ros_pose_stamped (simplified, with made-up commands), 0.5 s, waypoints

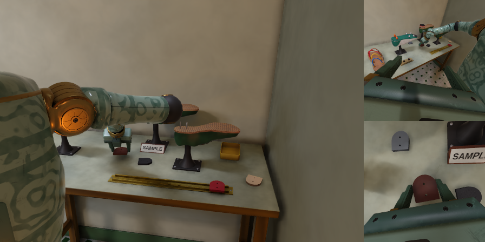R 471 -526 44, 42 -27 -87, -55 -84 0, 59. L 405 96 346, 6 -94 -33, -100 -4 -7, 110. Base. Camera -555 -99 576, 75 -56 -34, -59 -81 2
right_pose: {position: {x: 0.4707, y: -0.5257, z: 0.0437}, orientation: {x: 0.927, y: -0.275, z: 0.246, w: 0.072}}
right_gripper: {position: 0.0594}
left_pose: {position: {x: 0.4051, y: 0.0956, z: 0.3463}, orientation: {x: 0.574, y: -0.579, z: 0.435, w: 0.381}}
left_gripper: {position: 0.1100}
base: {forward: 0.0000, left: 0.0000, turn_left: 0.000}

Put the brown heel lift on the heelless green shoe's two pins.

right_pose: {position: {x: 0.4498, y: -0.6171, z: 0.1696}, orientation: {x: 0.977, y: -0.014, z: 0.214, w: 0.002}}
right_gripper: {position: 0.0495}
left_pose: {position: {x: 0.4051, y: 0.0955, z: 0.3462}, orientation: {x: 0.574, y: -0.580, z: 0.435, w: 0.381}}
base: {forward: -0.0001, left: 0.0000, turn_left: 0.000}
